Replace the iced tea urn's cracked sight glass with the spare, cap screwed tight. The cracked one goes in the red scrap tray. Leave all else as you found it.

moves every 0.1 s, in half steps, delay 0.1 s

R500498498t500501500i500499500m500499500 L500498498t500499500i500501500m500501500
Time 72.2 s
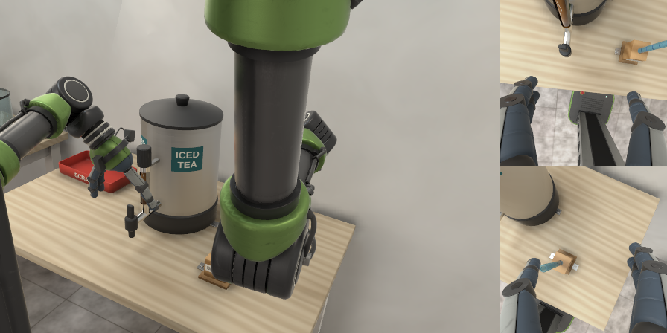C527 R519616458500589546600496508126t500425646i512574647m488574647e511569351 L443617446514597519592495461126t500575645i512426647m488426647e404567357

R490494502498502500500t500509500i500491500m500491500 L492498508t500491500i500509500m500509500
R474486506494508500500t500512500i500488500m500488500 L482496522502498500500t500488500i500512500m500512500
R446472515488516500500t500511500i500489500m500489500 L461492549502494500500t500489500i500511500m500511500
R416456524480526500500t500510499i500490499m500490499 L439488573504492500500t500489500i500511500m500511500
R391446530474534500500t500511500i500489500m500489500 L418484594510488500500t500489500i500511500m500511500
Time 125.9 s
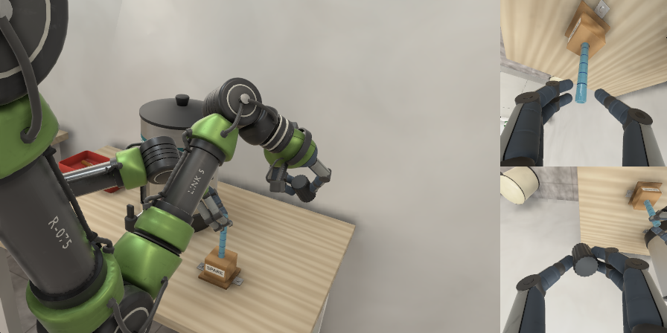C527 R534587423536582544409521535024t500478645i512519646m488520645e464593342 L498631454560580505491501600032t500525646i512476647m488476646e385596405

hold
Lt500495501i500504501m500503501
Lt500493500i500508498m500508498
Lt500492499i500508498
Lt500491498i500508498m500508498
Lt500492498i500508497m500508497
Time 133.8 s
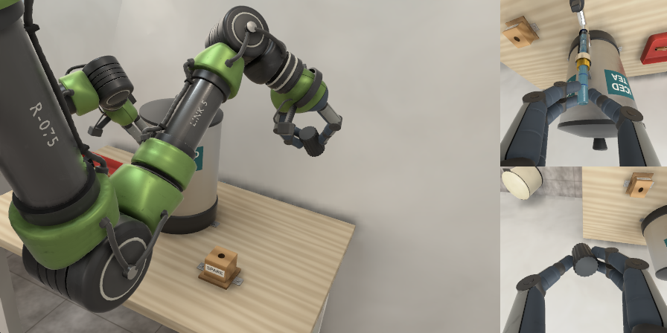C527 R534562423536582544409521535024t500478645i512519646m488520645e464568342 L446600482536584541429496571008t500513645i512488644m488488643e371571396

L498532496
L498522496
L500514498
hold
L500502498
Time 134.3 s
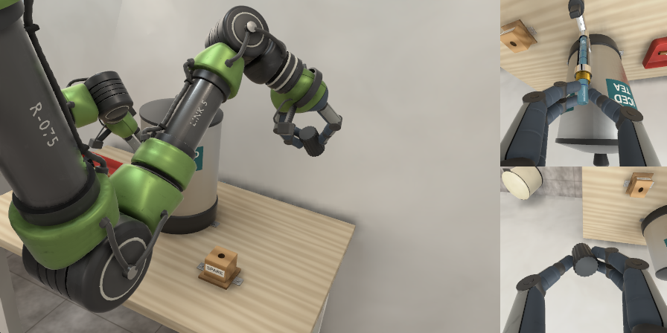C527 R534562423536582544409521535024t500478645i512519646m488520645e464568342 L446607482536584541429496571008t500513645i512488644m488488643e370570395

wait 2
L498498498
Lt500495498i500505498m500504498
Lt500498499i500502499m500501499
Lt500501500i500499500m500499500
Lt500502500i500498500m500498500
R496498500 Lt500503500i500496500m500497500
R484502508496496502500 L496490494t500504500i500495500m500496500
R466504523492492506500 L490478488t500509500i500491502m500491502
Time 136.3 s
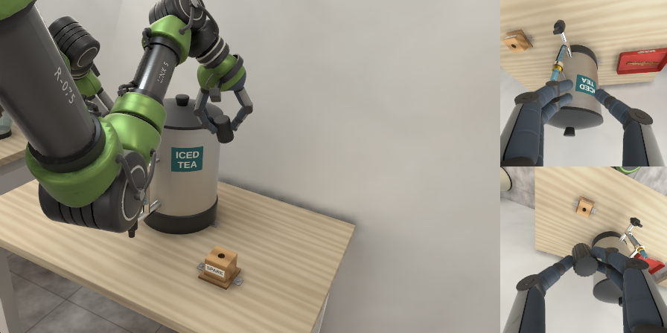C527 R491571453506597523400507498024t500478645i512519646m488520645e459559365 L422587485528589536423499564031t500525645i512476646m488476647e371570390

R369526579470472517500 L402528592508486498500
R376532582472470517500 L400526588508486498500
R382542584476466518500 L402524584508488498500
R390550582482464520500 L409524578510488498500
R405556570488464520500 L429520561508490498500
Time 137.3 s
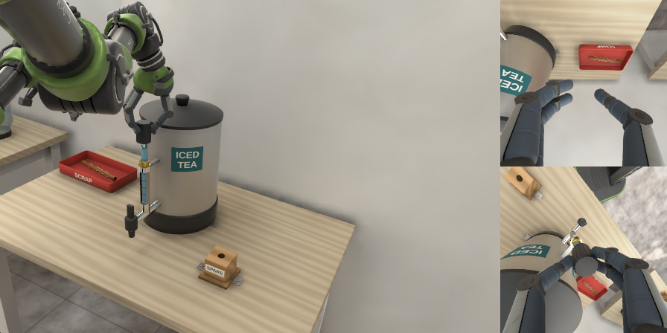C527 R447590482482598490411479459024t500478645i512519646m488520645e447535393 L389597516525584548414496551031t500525645i512476646m488476647e380571396

R500502498502500500500
R500500498
hold
hold
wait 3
L502496494
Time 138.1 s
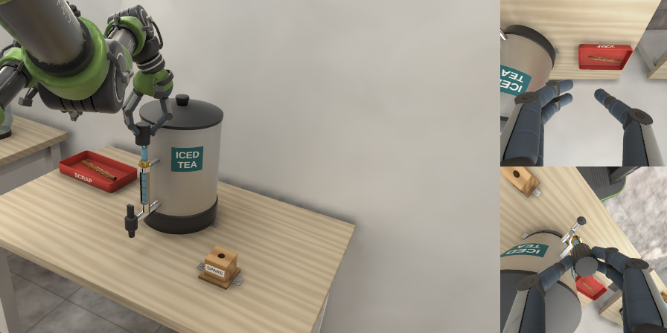C527 R446591483481598491412479458024t500478645i512519646m488520645e447535393 L389597515525584548414496551031t500525645i512476646m488476647e380571396

hold
hold
hold
R500502496500498498500
R500508496500498496500
R500520496500498496500
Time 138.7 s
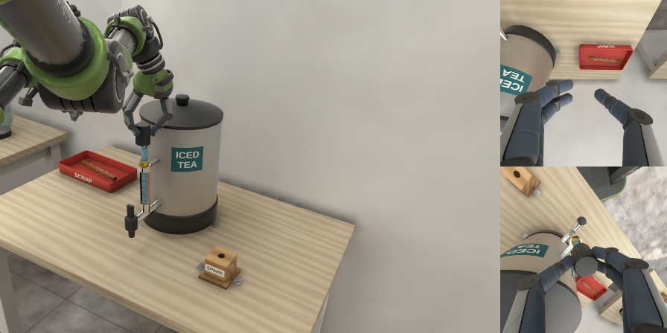C527 R446592482482598491412480458024t500478645i512519646m488520645e447535393 L389597515525584548414496551031t500525645i512476646m488476647e380571396

R502530496502498494500
R502540496t500524489i500484494m500482493
R500544496
R500534496
R500524498t500525489i500482494m500480493
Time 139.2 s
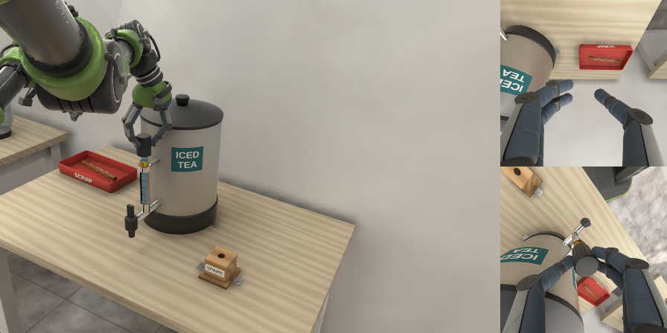C527 R447599482485598491412482457024t500479644i512520646m488521645e446535393 L389597515525584548414496551031t500525645i512476646m488476647e380571396

R500512498t500526488i500481493m500479492
R500506496
hold
hold
hold
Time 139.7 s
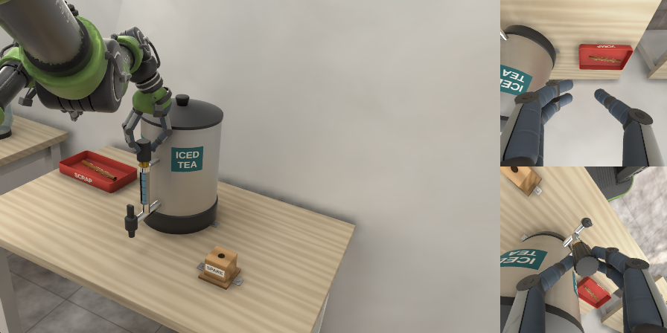C527 R447602482485598491412483457024t500479644i512520646m488521646e446535393 L389597515525584548414496551031t500525645i512476646m488476647e380571396

R500502498
R500504498
R500508498
R500508496
R500510496
R500508496500504500500
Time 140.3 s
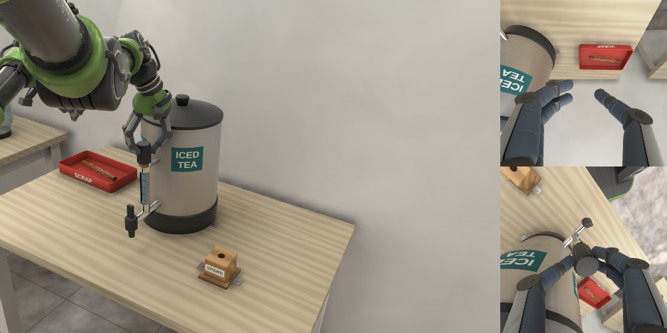C527 R447604483485598491412482457024t500479644i512520646m488521646e446534394 L389597515525584548414496551031t500525645i512476646m488476647e380571396

R500504496500532504500
R500502494498568506500
R500502492498604510500
R500500492500626512500
R500500490502638512500
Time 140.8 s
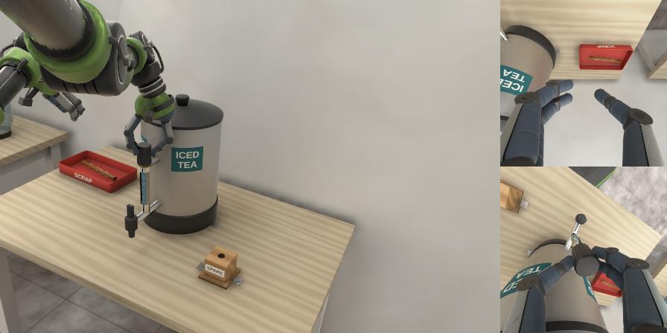C527 R447604482478598499402478497024t500479644i512520646m488521646e447530397 L390597515525584548414496551031t500525645i512476646m488476647e380571396

R498500492504642510500
R496498492506642508500t500525489i500479492m500477491
R496498494506642508500
R494498496506642506500
R494498498506642504500
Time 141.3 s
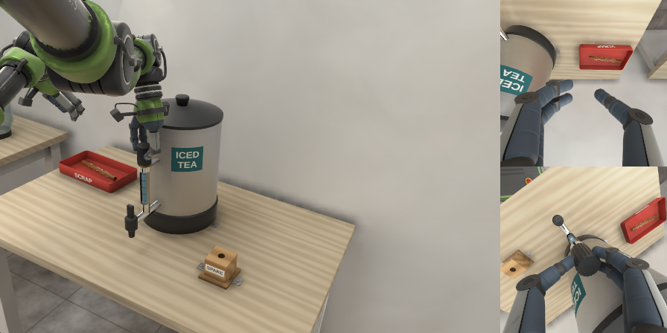C527 R446605481486596525451471583024t500480644i512521647m488522646e449529397 L389597515525584548414496551031t500525645i512476646m488476647e380571396

R494498498504642502500
R494496500504642500500
R496496502502644500500t500523490
R496496504502644500500
R498496504502644502500
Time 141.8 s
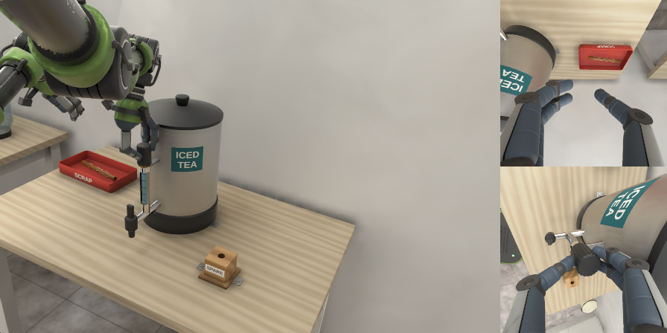C527 R445605482519595523558470576024t500480644i512521647m488522646e449530397 L389597515525584548414496551031t500525645i512476646m488476647e380571396

R500498504504642502500
R502498504502642502500
R502496504502644504500
R504496504502644506500
R506498502504644506500
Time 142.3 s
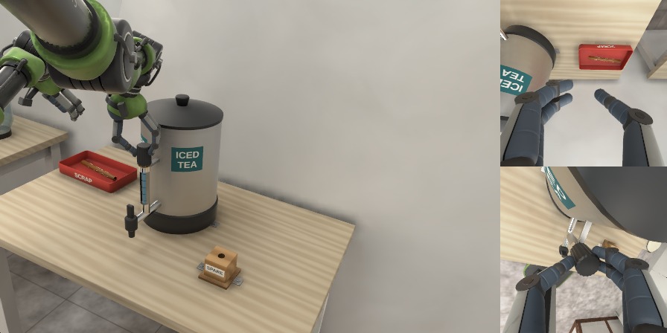C527 R445605483529596498596471495024t500480644i512520647m488522646e449529398 L389597515525584548414496551031t500525645i512476646m488476647e380571396

R506498500506642506500
R506498498508640506500
R506496498508628506500
R504498498508608504500
R502498496506570502500
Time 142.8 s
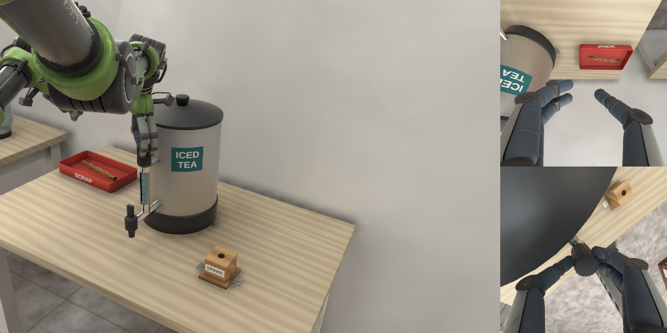C527 R446605483510597479545477414024t500479644i512520646m488521646e450535394 L390597515525584548414496551031t500525645i512476646m488476647e380571396

R500496496504536500500
hold
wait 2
Rt500519493i500485494m500483493
R500498496500498498500t500507498i500495498m500494498
Rt500499500i500501500m500501500
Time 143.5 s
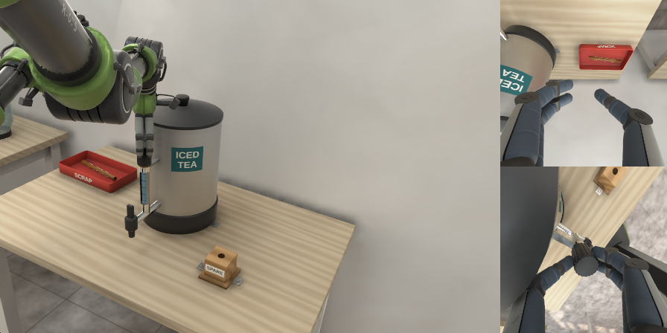C527 R446605483505598480524479405025t500478644i512520646m488521646e450538391 L390597515525584548414496551031t500525645i512476646m488476647e380571396

R500498496500492500500t500498500i500502500m500502500
R498496496498466500500t500497500i500503500m500503500
R496496496496434498500t500497500i500504500m500504500
R496496496494400496500t500497500
R496498494494376494500
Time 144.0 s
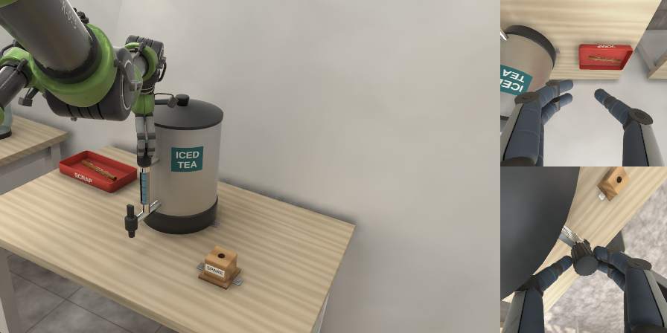C527 R446604483511597480547477415033t500474645i512524646m488525646e450535393 L389597515525584548414496551031t500525645i512476646m488476647e380571396

R496498494494364494500
R496498492496360492500i500503500m500501500
R496498490498358492500t500499500m500501500
R498498490500358494500t500499501
R500498490500358496500m500501500
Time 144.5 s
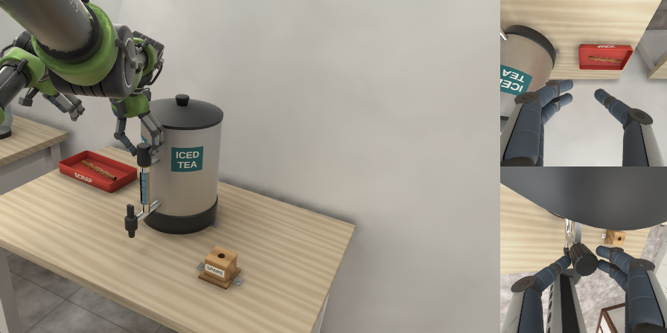C527 R446604483529596496595471487037t500473645i512527647m488527646e449530397 L389597515525584548414496551031t500525645i512476646m488476647e380571396

R502498490500360498500
R502498490500360500500t500499500
R504498492500360500500
R506496494500360500500
R506498494498360500500
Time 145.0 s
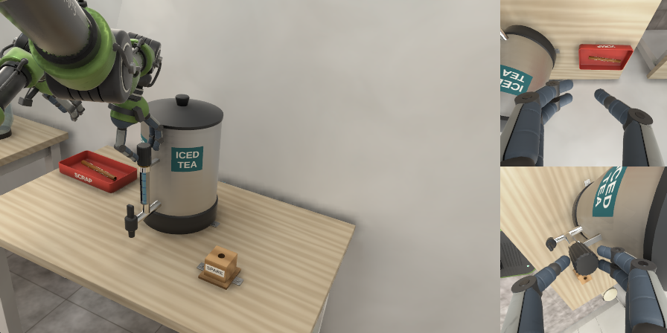C527 R446605482518595526556469577040t500471645i512528647m488528646e449532396 L389597515525584548414496551031t500525645i512476646m488476647e380571396

R506498494498358500500
R504498496498358500500
R504496498498358498500
R504496500496360496500
R502498500496358494500
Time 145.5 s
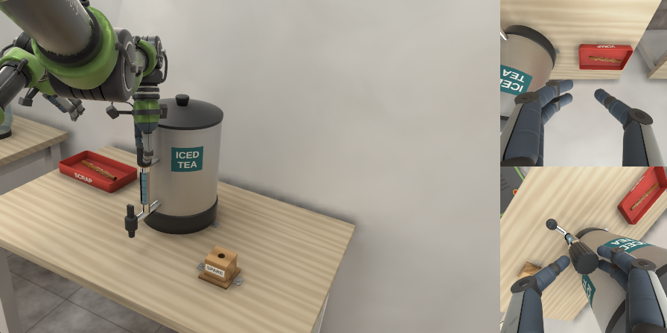C527 R447604482486595528458469586040t500471645i512528647m488528646e450531396 L389597515525584548414496551031t500525645i512476646m488476647e380571396

R500498502496358492500
R500498500496358490500
R500496500498362490500
R500496500500374490500
R498498500502394492500
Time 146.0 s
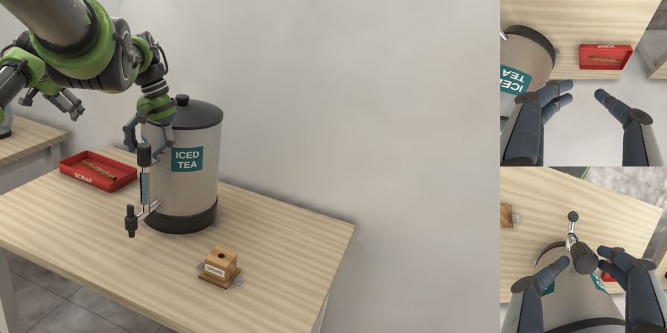C527 R447604483475597501403475504040t500471645i512528647m488528646e448529398 L389597515525584548414496551031t500525645i512476646m488476647e380571396

R500498498504430494500
hold
hold
hold
hold
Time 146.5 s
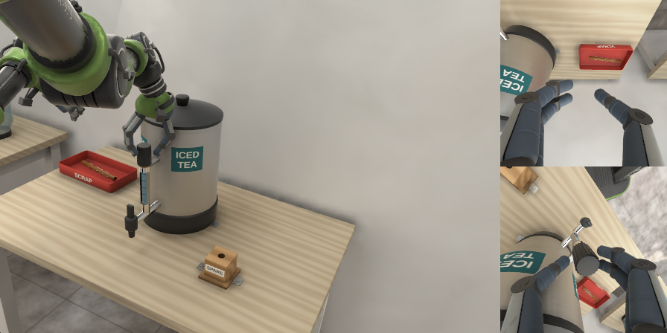C527 R447604483481598491412479456040t500471645i512528647m488528646e447533394 L390597515525584548414496551031t500525645i512476646m488476647e380571396

hold
R498498498t500504500i500496500m500496500
R496498498t500505500i500495500
Ri500495500m500496500
R498496498498502500500t500505500i500495500m500496500
Rt500505500i500495500m500496500
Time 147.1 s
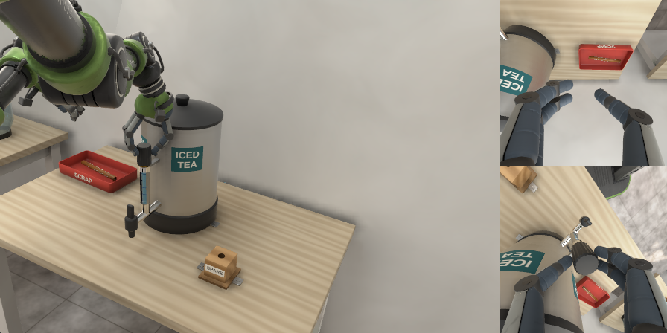C527 R447604483481598491412479457031t500476645i512523647m488523646e447533395 L389597515525584548414496551031t500525645i512476646m488476647e380571396

R500498496500508500500t500499500i500499500m500496500
R500498494500532502500t500512496i500490497m500492498
R500498492500566504500t500524490i500481493m500484494
R502498492498600508500t500524489i500481493m500484494
R500498490500624510500t500521492i500483494m500486495
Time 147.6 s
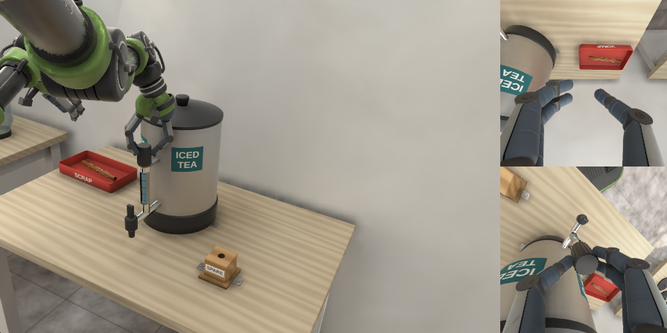C527 R447605483477597498403477488025t500478644i512521646m488520646e447530397 L390597515525584548414496551031t500525645i512476646m488476647e380571396

R498496490500636510500t500522491i500481493m500484494
R496496490502640508500t500525489i500479492m500482493
R494496490504642508500t500527488i500477491m500480492
R492496492506642506500
R492496494504642506500
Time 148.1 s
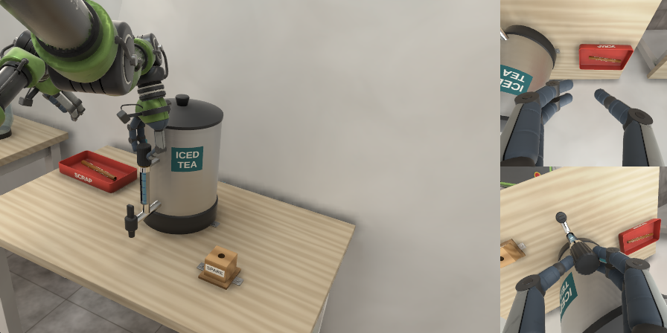C527 R447605482484596524443471577025t500479644i512521647m488520646e449530397 L390597515525584548414496551031t500525645i512476646m488476647e380571396

R490496496504640504500
R490496498502640504500
R490496500502642502500
R490496502502642502500
R492496504504642502500
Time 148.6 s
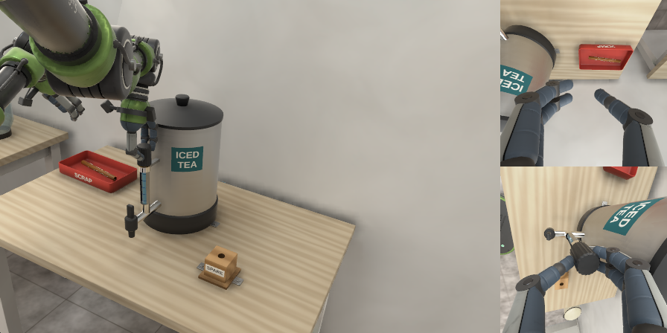C527 R446605481511595528531470590025t500479644i512522647m488521646e449531397 L389597515525584548414496551031t500525645i512476646m488476647e380571396

R492496506504642502500
R494496506504642502500t500525489i500476490m500479491
R496496508502642502500
R500496508502642504500t500523491i500478491m500481492
R502496508504642506500i500477491m500480492
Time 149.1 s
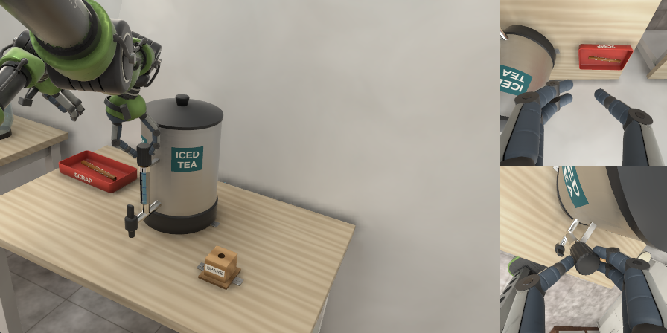C527 R445605482529596500595471505025t500479644i512522647m488521646e449528398 L389597515525584548414496551031t500525645i512476646m488476647e380571396

R504496506506642506500t500525489i500476490m500479491
R506496504508642506500
R506496502508638506500
R506496502508626506500
R506496500508608504500
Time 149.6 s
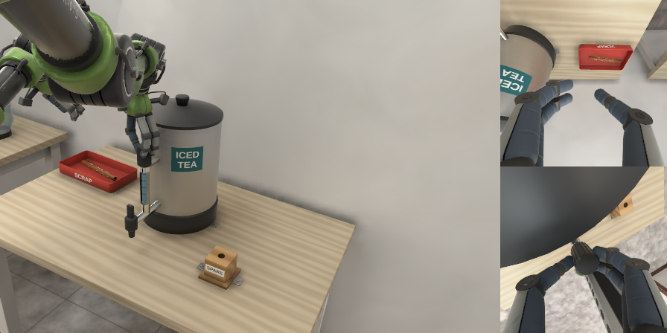C527 R445605483514597480559476423024t500479644i512521647m488520646e450533395 L389597515525584548414496551031t500525645i512476646m488476647e380571396

R504496500508570502500
hold
R500496498502510498500
hold
hold
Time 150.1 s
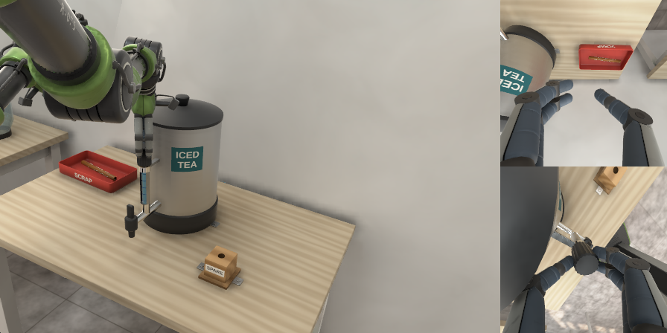C527 R446605483505598480524479405024t500479644i512521646m488520646e450537392 L389597515525584548414496551031t500525645i512476646m488476647e380571396

hold
Rt500520492i500481493m500484494
Rt500507498i500493498m500494498
R502496498500496500500t500499500i500501500m500501500
R500496498500490500500t500498500i500502500m500502500
R500496498498464498500t500497500i500503500m500503500
R498498496496432498500t500497500i500503500m500503500
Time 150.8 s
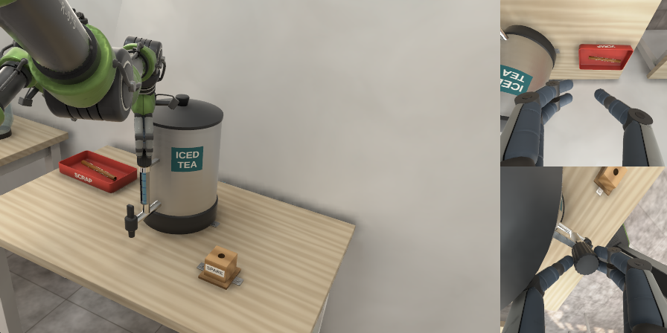C527 R446605483507598480530479407030t500476644i512524647m488523646e450537392 L389597515525584548414496551031t500525645i512476646m488476647e380571396

R496498494494398496500t500497500
R494498492492376494500t500499500m500501500
R494498492494364492500t500499500i500502500m500502500
R494498492496360494500t500498501m500502500
R496498490498358494500m500502500
